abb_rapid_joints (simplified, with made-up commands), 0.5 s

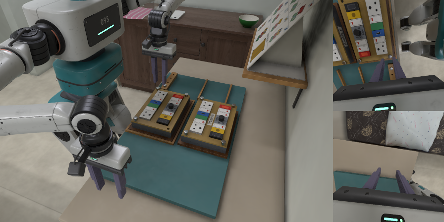R joints 80 79 -78 105 -91 92 -66, 409 -427 100, 0 0 -100, -100 -3 0, 56. L joints 109 32 -106 129 99 -76 5, 314 95 111, 1 -1 -100, -100 -3 -1, 29. Torso joints 353. Base. Camera 683 -689 658, -30 71 -64, 92 39 0
T_ROB_R: MoveAbsJ [79.7,78.7,-78.0,104.9,-91.4,92.1,-65.7], v10, fine, tool0;
T_ROB_R: g_MoveTo 55.8;
T_ROB_L: MoveAbsJ [108.6,32.0,-105.7,128.7,98.7,-75.6,5.0], v10, fine, tool0;
T_ROB_L: g_MoveTo 29.1;
Set_torso [352.8];
Set_base [0.0,0.0,0.0];

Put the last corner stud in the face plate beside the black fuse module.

T_ROB_R: MoveAbsJ [79.7,78.7,-78.0,105.0,-91.5,92.1,-65.6], v10, fine, tool0;
T_ROB_L: MoveAbsJ [106.5,45.0,-110.0,134.5,92.6,-76.3,-1.3], v150, fine, tool0;
